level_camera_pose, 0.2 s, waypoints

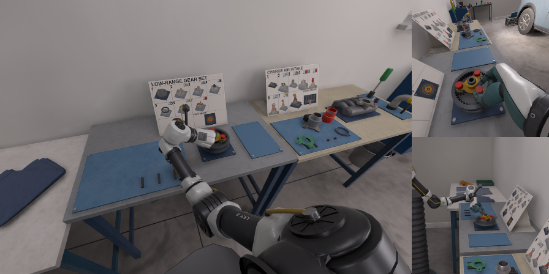R 18 548 577, 12 75 65, 98 0 -18, 8, tips 16 30 124, 15 62 125, 6 44 65, -10 42 57, -22 41 52. Base. Head -33 43. Camera 640, 0 69 72, 100 0 0
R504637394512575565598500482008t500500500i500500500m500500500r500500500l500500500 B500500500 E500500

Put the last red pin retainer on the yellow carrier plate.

R504637394511574566599500483000t501506498i500493499m500500501 B500499500
